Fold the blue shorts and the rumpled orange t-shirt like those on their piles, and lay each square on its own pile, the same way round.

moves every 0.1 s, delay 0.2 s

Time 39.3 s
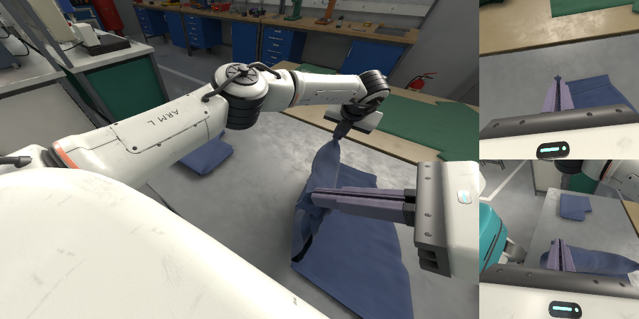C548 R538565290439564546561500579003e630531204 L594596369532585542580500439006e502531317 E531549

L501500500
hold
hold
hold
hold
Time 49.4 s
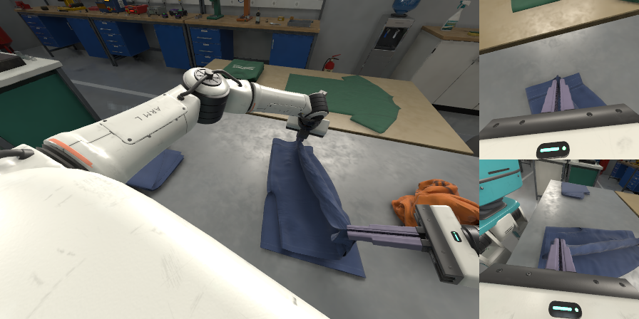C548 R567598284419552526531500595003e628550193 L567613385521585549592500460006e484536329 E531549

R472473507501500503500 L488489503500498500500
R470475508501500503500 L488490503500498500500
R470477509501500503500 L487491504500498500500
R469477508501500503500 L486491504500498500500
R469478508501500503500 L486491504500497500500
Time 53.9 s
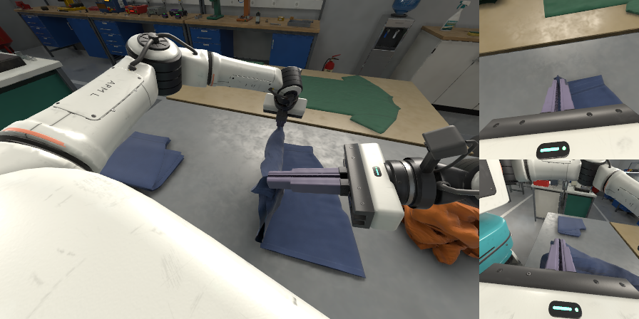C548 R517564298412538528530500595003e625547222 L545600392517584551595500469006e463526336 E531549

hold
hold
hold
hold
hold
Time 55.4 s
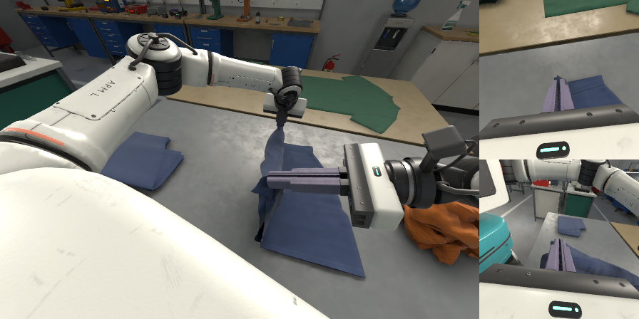C548 R517564298412538528530500595003e625547222 L545600392517584551595500469006e463526336 E531549

hold
hold
hold
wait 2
R501505499500500501500 L501500500
R503511499500500502500 L503501499500499501500
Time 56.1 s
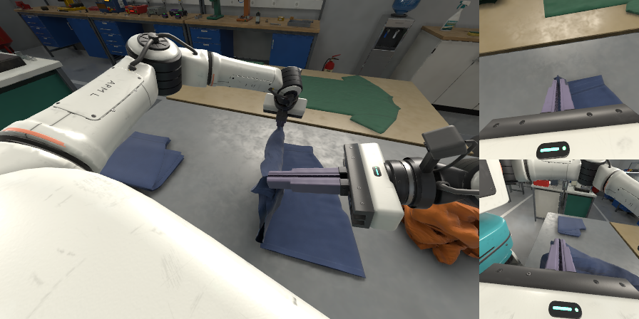C548 R517564298412538528530500595003e625547222 L545600392517584551595500469006e463526336 E531549

R508517498501500503500 L506504498499499501500
R513520497501500503500 L509506497
R517519495501501503500 L511506497500501500500
R520517494501500502500 L513506497500502500500
R522514494501500502500 L514507496500502500500
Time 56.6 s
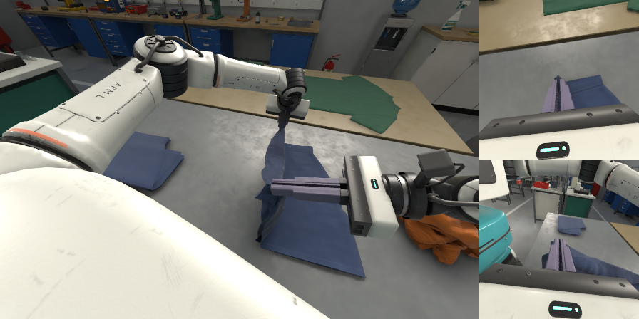C548 R520569297411535528530500595003e625553217 L547601391515585550595500470006e467527335 E531549

R523513494 L514508496500502500500
R523512493500500502500 L513507496501502500500
R522513493 L513507496501502500500
R522514494501500502500e500502485 L513508496500502500500
R522514494 L513507497500502499500
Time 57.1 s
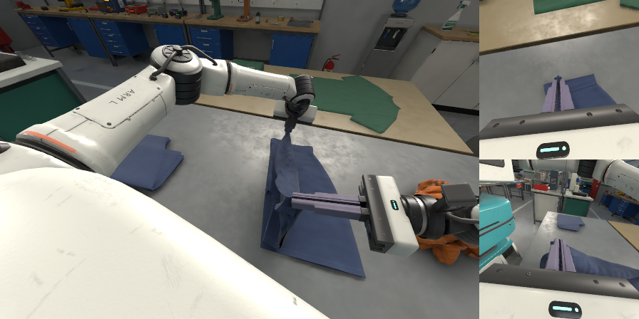C548 R533579294409530529531500595003e625558206 L555605389517585550594501467006e473530334 E531549

R521515494501499502500 L512507497500502499500
R520516494 L511507497500502500500
R521517495500500502500 L511507497500502500500
R521517495500500502500 L511507497500502500500
R520517495501500502500 L510508498500502500500
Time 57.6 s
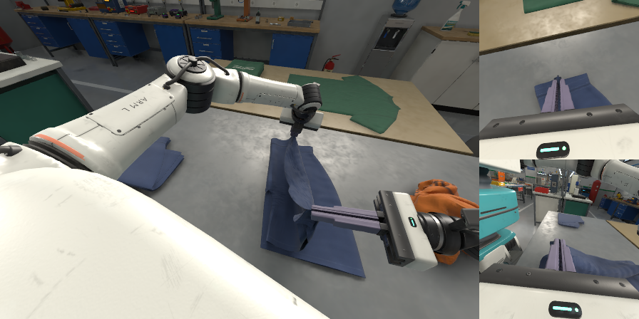C548 R545587290408527529530500595003e625560198 L561609387519585549593500463006e479533332 E531549

R519518495 L510509497500502500500
R519519495500500501500 L510508497500502500500
R519519495500500502500 L510508497500502500500
R518519495 L509509498
R516519496500500501500 L509509498501502500500
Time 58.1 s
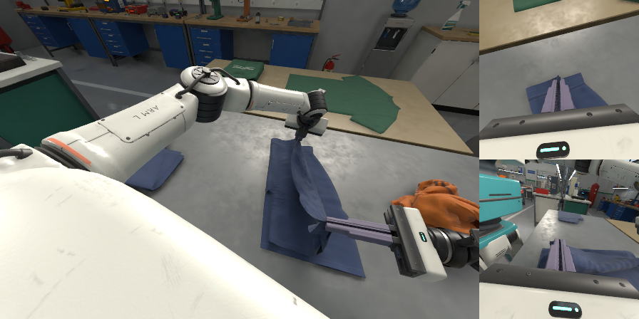C548 R555596288408524530530500595003e624563195 L566613386521585548592500460006e485537329 E531549

R513516497500500501500 L507508499
R509511498501500501500 L504506499500501499500
R505506498 L502503500
hold
R500500500
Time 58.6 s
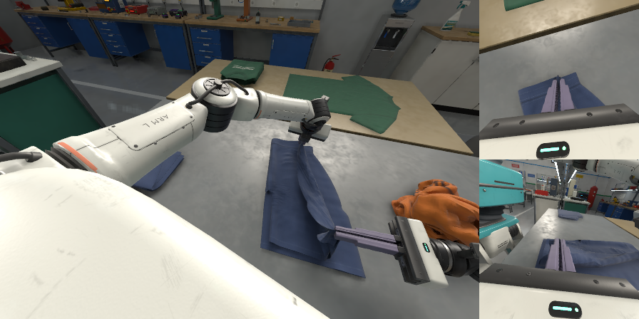C548 R564606286407521530531500595003e622567195 L571618384522585548590501457006e489540326 E531549

hold
hold
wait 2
R501506495 L502503499
R502511490 L503506498500501501500
R502509492 L503505498
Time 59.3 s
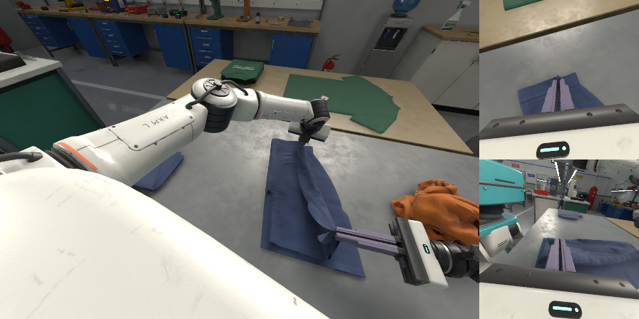C548 R564607285407521530531500595003e622567195 L571619385523585548590500457006e489541326 E531549

R501503497
R500500500499499499500
hold
hold
R500500499500500501500
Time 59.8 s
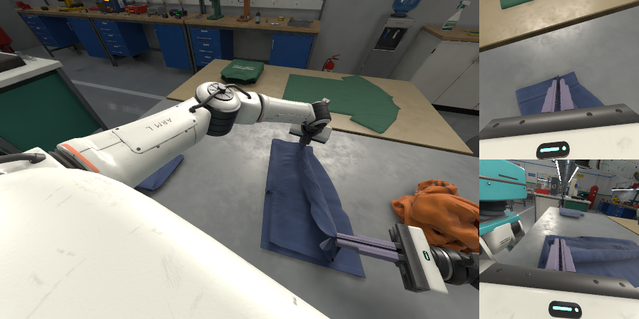C548 R565610283407522530530500595003e622567193 L572620384522585547590501456006e490542325 E531549

hold
hold
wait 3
R500500500500500500517 L500500501500500499519
R500500499500500500537 L500500501500500499540
L500500501501500500540
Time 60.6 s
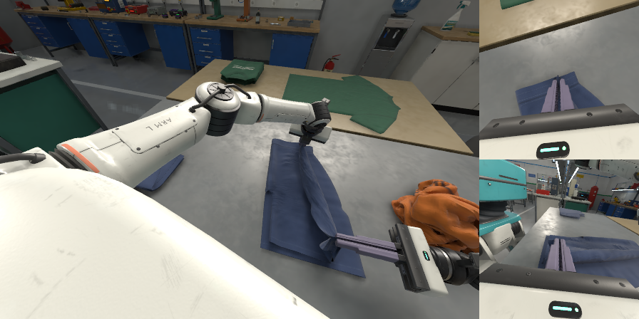C548 R565610283407521530530500595003e622567193 L572620384522585547590501456006e490542325 E531549

R501500499501500501540 L500500501501500500540
R501500499501500501540 L501500500500500499540
R501500500500500500532 L501500500500500500533
R502500500 L501500499
R504500499 L502500499
